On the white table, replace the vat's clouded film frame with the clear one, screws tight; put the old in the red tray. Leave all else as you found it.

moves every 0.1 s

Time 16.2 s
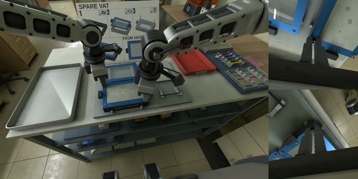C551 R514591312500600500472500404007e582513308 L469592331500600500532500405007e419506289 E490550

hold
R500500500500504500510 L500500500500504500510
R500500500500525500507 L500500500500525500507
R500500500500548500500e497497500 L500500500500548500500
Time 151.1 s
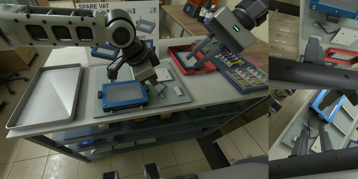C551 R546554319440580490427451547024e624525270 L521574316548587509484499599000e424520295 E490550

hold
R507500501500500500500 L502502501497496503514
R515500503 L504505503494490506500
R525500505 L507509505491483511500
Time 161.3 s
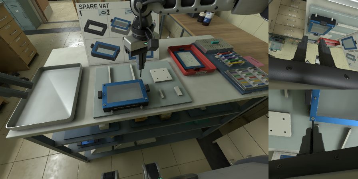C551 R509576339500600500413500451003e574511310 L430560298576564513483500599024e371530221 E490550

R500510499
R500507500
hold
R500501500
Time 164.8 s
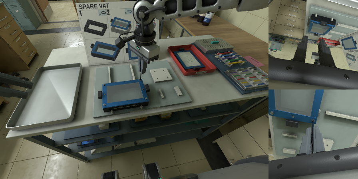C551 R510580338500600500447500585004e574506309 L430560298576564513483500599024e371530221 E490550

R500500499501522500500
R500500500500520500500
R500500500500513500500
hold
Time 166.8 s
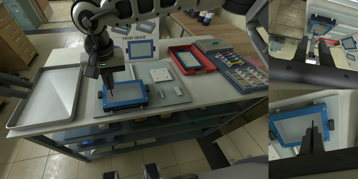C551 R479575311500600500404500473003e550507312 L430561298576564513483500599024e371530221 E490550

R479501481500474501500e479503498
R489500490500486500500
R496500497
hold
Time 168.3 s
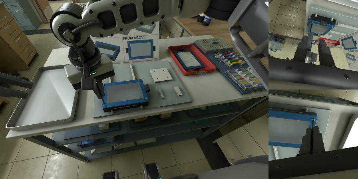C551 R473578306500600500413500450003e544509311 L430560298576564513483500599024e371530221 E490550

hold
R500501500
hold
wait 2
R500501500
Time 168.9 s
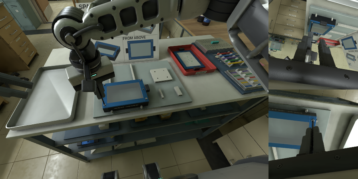C551 R473579306500600500413500450003e543509312 L430560298576564513483500599024e371530221 E490550

R500502500
R500503500500501500500
R501502500500508500500
R501501500500516500500
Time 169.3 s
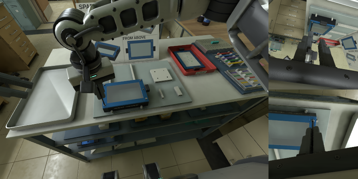C551 R473580306500600500411500455003e543509312 L430560298576564513483500599024e371530221 E490550

R501501500500520500500
R501501500500520500500
R501501500500520500500
R501501500500520500500
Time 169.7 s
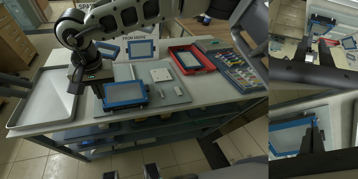C551 R474580306500600500401500486003e544508311 L430560298576564513483500599024e371530221 E490550

R501501500500520500500
R501501500500520500500
R501501500499520500500
R501501500500520500500e500494498
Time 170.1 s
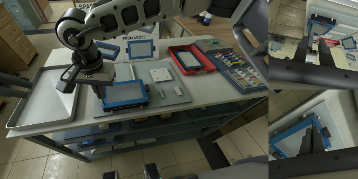C551 R474580306500600500401500516003e544507311 L430560298576564513483500599024e371530221 E490550

R501501500500520500500
R501501500500520500500
R501500500500520500500
R501500500500520500500
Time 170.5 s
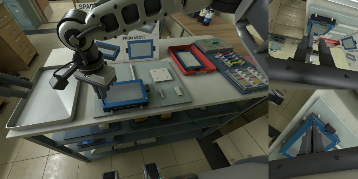C551 R474580306500600500409500541003e544505310 L430560298576564513483500599024e371530221 E490550

R501500500500520500500
R501500500500519500500
R501500500500512500500
hold
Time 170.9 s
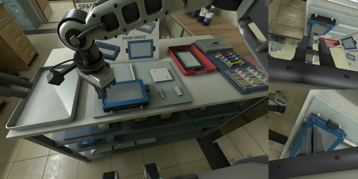C551 R475580306500600500422500562003e544504310 L430560298576564513483500599024e371530221 E490550

hold
R501500500500509500500
R500500500500518499500e497493497
R500500499501521499500
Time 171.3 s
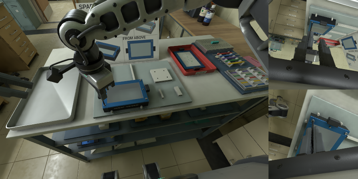C551 R475580306500600500433500574003e543503309 L430560298576564513483500599024e371530221 E490550

R501500499501521500500
R501500500500521500500
R501500500500520500500
R500500499501515500500
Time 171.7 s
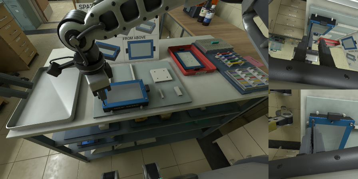C551 R475580306500600500453500588003e543501309 L430561298576564513483500599024e371530221 E490550

R500500500501511500500
R500500500500509500500
R500500500500508500500
R500500500501508500500
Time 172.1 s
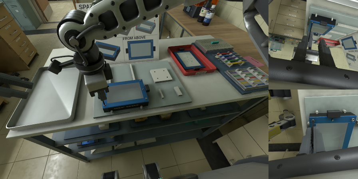C551 R475580305500600500466501594004e543500308 L430561298576564513483500599024e371530221 E490550

R500500500501508500500
R500500500500508500500
R500500500500508500500
R500500500501508500500
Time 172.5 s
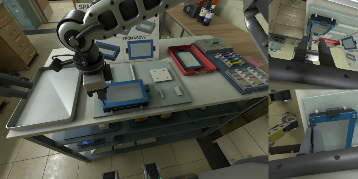C551 R475580305500600499475501597004e542500308 L430561298576564513483500599024e371530221 E490550

R501500500501508501500
R501500500501508501500
R500500500501508500500
R500500500500498500500
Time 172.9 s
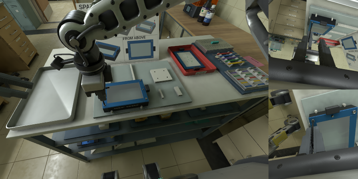C551 R475580305500600500483500598004e542499308 L430561298576564513483500599024e371530221 E490550

hold
hold
hold
hold
R500500500500509500500
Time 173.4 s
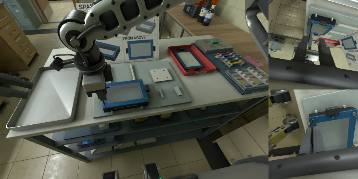C551 R475580305500600500479500598003e543500308 L430561298576564513483500599024e371530221 E490550

R500500499500516500500
R500500500500513500500
hold
hold
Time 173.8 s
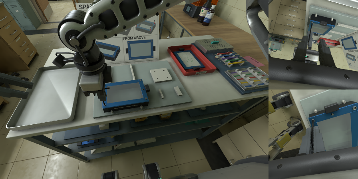C551 R475580305500600499492501600004e542499308 L430561298576564513483500599024e371530221 E490550

R499500500501497500500
R499500501501490500500
R499499501500485500500
R500497501500482501500
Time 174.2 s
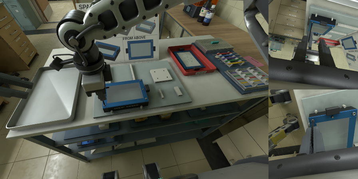C551 R475580305500600499476501597003e542500308 L430561298576564513483500599024e371530221 E490550

R500490501500485501500
R499485503500487500500
R497487511500477500500
R495493519500464500500
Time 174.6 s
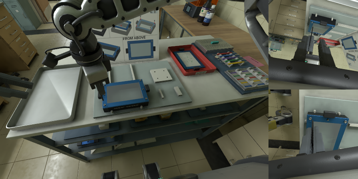C551 R474575309500600500447500585003e544501309 L430561298576564513483500599024e371530221 E490550

R495498525500454500500e498513505
R494500527500448500500
R493501527501447500500
R493502527501447500500
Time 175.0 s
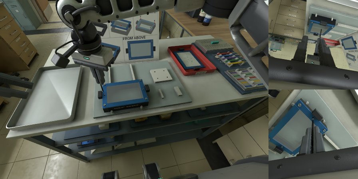C551 R472575320500600500403500526003e543507311 L430561298576564513483500599024e371530221 E490550

R494502527501447500500
R493502526500448500500
R494502521500457500500
R496501516500469500500
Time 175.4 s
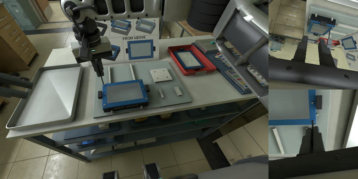C551 R469576330500600500409500459003e539514312 L430561298576564513483500599024e371530221 E490550

R498500508501484500500
R500500502501495500500
hold
hold
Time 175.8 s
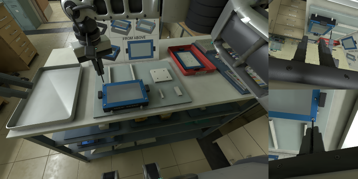C551 R469576332500600500413500451003e538515312 L430561298576564513483500599024e371530221 E490550

R499504500
R499508501
R500509501
R500506500
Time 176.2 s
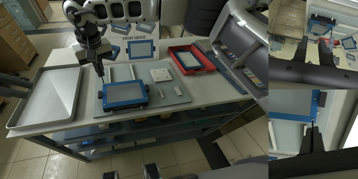C551 R469578332500600500413500451003e538516312 L430561298576564513483500599024e371530221 E490550

R500503499
hold
R500501500
hold
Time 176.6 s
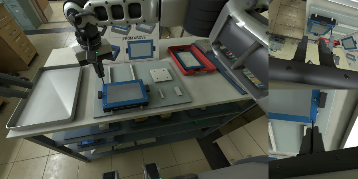C551 R469579332500600500413500451003e538517312 L430561298576564513483500599024e371530221 E490550

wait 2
R500501500
R500502500
R500503500500501500500
R500502500500508500500e500497499
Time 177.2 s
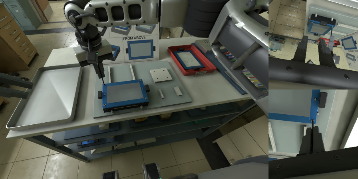C551 R469580332500600500412500452003e538517312 L430561298576564513483500599024e371530221 E490550

R501502500500515500500
R501501501499519500500
R501500501499519500500
R501500500500515500500
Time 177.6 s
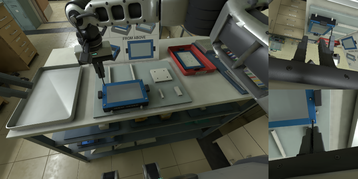C551 R469580332500600500404500471003e538516312 L430560298576564513483500599024e371530221 E490550

R500500500500511500500
R500500500500508500500
R500500500500507500500
R501500500500507501500
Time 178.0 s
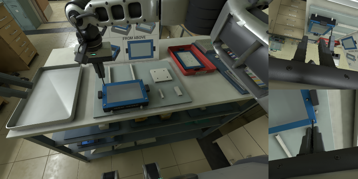C551 R469580332500600500401500487003e538516312 L430560298576564513483500599024e371530221 E490550

R501500500500508501500
R500500500500508500500
R500500500500508500500
R500500500500507500500
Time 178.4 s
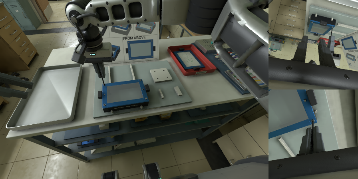C551 R469580332500600500400500497003e538515312 L430560298576564513483500599024e371530221 E490550

R500500500500507500500
R500500500500508500500
R500500500500509500500
R501500500500513501500
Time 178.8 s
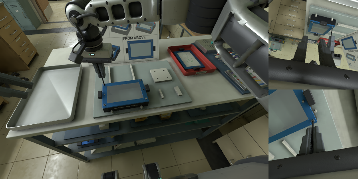C551 R470580332501600500400500507003e538515312 L430560298576564513483500599024e371530221 E490550

R501500500500517501500
R500500500499516500500
R500500500499511500500
R500500500500508501500
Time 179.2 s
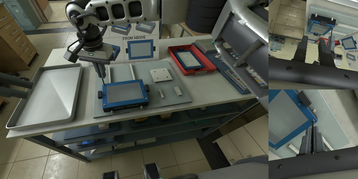C551 R470580332501600500403501526004e538515312 L430560298576564513483500599024e371530221 E490550

R500500500500508501500
R500500500500509500500
R500500500500509500500
R500500500500500500500
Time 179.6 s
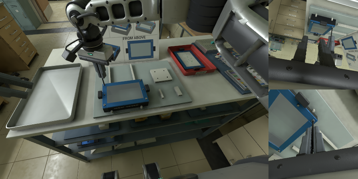C551 R470580332501600500407501536004e538514312 L430560298576564513483500599024e371530221 E490550

hold
hold
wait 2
R500500500500502500500
R500500500500509500500
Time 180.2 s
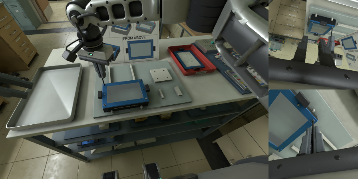C551 R470580332501600500406501533003e538514312 L430560298576564513483500599024e371530221 E490550

R500500500500517500500
R500500500500521500500
R501500500500520501500
R500500500500514501500
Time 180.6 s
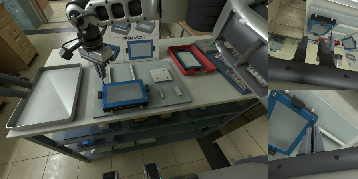C551 R470580332501600500416501555004e538514312 L430560298576564513483500599024e371530221 E490550

hold
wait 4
R499500500
hold
hold
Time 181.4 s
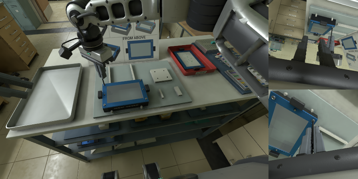C551 R470580332501600500419501559004e538514312 L430560298576564513483500599024e371530221 E490550

R498500500500496501500
R498500500500491501500
R498499501500485501500
R498497500500482500500
